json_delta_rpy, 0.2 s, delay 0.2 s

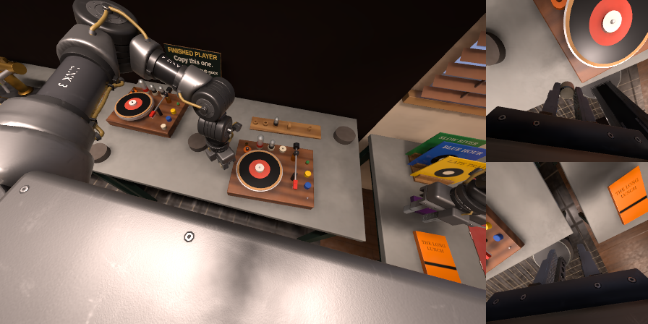R 348 -429 253, 0 0 -100, -29 -96 0, 38. L 402 168 182, 1 1 -100, -64 -77 -1, 25. Base. Camera 115 18 753, 47 12 -87, 25 -97 0

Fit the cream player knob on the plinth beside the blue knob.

{"right": {"position": {"x": -0.4, "y": -1.1, "z": 0.4}}, "left": {"grip": 0.00}, "base": {"forward": 0.0, "left": 0.0, "turn_left": -5.0}}
